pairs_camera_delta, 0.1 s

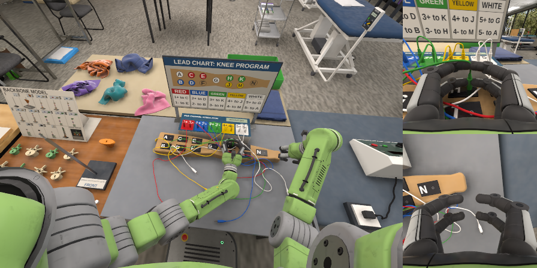R 412 111 753, 7 35 93, 96 23 -16, 19, tips 18 -18 131, 18 18 131, -18 18 130, -18 -18 131. L 168 33 836, 20 -80 56, 98 16 -12, 0, tips 18 5 129, 18 -4 129, -18 -10 129, -18 10 129. Base. Camera 1549, 0 -58 -82

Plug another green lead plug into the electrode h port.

R: position x=+0 y=+0 z=+1 rotation rx=-0.1 ry=+0.0 rz=+0.0 grip=-1 thumb thumb_x=+0 thumb_y=+0 thumb_z=+0 index index_x=+0 index_y=+0 index_z=+0 middle middle_x=+0 middle_y=+0 middle_z=+0 ring ring_x=+0 ring_y=+0 ring_z=-1 | L: position x=-2 y=+8 z=+8 rotation rx=-0.4 ry=-0.3 rz=+0.2 thumb thumb_x=+1 thumb_y=-16 thumb_z=-13 index index_x=+0 index_y=+25 index_z=-20 middle middle_x=+0 middle_y=+26 middle_z=-19 ring ring_x=+0 ring_y=-25 ring_z=-19 | base forward=+0 left=+0 turn_left=+0.0
